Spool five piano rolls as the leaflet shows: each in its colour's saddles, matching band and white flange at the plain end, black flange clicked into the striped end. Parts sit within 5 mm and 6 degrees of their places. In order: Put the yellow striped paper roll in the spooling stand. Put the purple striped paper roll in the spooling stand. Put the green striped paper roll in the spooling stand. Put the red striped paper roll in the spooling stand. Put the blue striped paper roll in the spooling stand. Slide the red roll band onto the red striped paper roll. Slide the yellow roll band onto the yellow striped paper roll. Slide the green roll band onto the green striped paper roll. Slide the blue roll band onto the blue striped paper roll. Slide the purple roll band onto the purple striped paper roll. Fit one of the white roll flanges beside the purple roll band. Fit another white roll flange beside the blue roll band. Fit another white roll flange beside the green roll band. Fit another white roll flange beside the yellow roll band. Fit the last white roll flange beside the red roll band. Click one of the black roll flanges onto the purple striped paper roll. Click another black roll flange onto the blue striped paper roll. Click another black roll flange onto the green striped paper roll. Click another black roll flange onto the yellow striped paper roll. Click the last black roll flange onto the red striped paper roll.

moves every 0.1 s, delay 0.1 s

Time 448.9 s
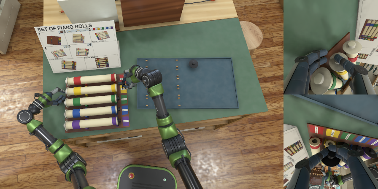C573 R478771353449586493536514408008t500485645i512503644m488518647e541756264 L384790340545574549531435570017t500518645i512483646m488484647e415777242

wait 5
R505491501501500501500 L494498498
R508484503502500501500 L490498498
R507487501 L492498498
R503496497500500500500 L500499499
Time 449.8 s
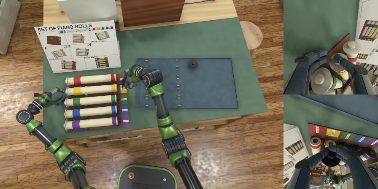C573 R479770354449586493536515408008t500485645i512503644m488518647e541755265 L383790340545574549531435569017t500518645i512483646m488484647e414777242

R498506495499500499500 L506499499
R495510496 L509499500
R496509497 L508499499
L505499499500501500500
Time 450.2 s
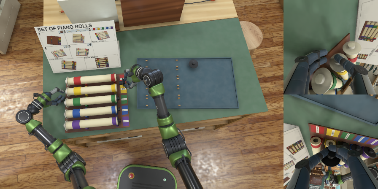C573 R479770353449586493536514408008t500485645i512503644m488518647e541756264 L383790340545574549531435569017t500518645i512483646m488484647e415777242

hold
hold
hold
hold
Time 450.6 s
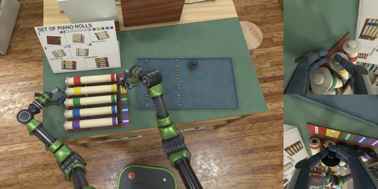C573 R478772353449586493536514408008t500485645i512503644m488518647e541756264 L384790340546574549532435569017t500518645i512483646m488484647e415777242

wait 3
R504491502501500501500 L495498499
R507485504 L490498498
R507487502 L492498498
R503496497499500500500 L499499498
R498506495 L506499499
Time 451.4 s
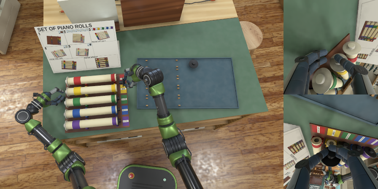C573 R480768354449586494536515408008t500485645i512503644m488518647e541755265 L382790340546574549532435569017t500518645i512483646m488484647e413776243

R495510495 L509499500
R496509497 L508499500
hold
hold
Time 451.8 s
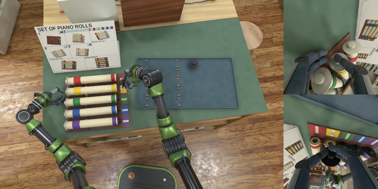C573 R479771353449586493536514408008t500485645i512503644m488518647e541756264 L384790340546574549532435569017t500518645i512483646m488484647e415777242

hold
hold
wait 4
R504491501501500500500 L495499498
R507484504502500501500 L490499498
